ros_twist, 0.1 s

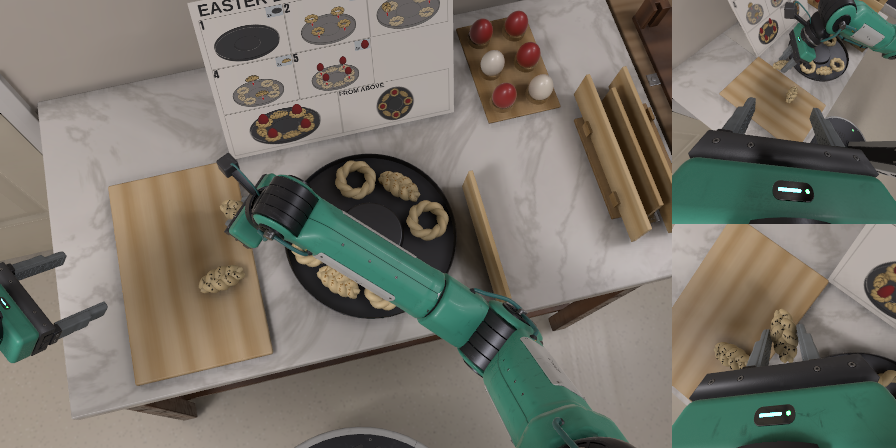R 642 -71 70, 42 28 -86, 55 -83 0, 38. L 564 165 277, 22 -70 -68, -96 -29 0, 81. Base. Camera 227 -62 1149, 29 -13 -95, -43 -90 -1

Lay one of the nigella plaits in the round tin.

right_twist: {linear: {x: -0.003, y: -0.066, z: 0.007}, angular: {x: -0.02, y: 0.00, z: -0.71}}
right_gripper: {position: 0.034}
left_twist: {linear: {x: 0.000, y: 0.000, z: 0.000}, angular: {x: 0.00, y: 0.00, z: 0.00}}
left_gripper: {position: 0.081}
cmd_vel: {linear: {x: 0.000, y: 0.000}, angular: {z: 0.00}}
